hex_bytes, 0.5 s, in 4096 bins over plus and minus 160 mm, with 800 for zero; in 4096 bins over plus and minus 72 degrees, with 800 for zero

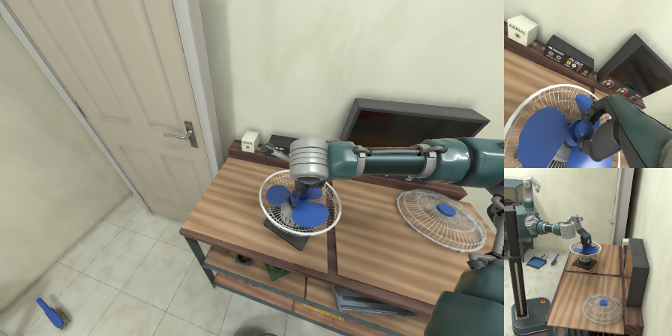R 153 402 341, -1 100 0, 58 1 81, 27, tips 15 25 124, 24 67 125, 6 66 125, -10 43 56, -22 42 51. Base. Camera 594, 0 67 74, 100 0 0

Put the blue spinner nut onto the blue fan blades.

7E67DB7FF803806D00E117FD7F48068008008008017F3802800800800800800800800800800
